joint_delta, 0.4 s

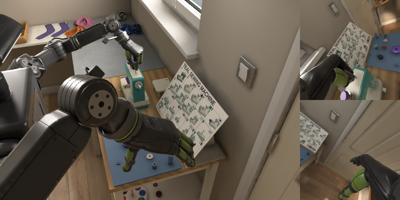R joints 8 117 32 111 -67 82 -146, 360 -334 511, 0 0 -100, 100 0 0, 96, tips 15 -12 123, 21 106 124, 4 106 125, -13 107 122, -28 104 102. L joints 46 68 -27 84 98 -76 -39, 500 408 247, 5 -8 -100, -71 70 -9, 0, tips 16 -37 124, 17 -53 126, 7 -45 63, -10 -43 56, -22 -42 51. Torso joints 425. Base. Camera 261 -632 930, 22 73 -64, 96 -30 -1

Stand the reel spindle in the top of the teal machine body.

L485501501500501512492500t501490497i502511496m500500500r500500500l500500500
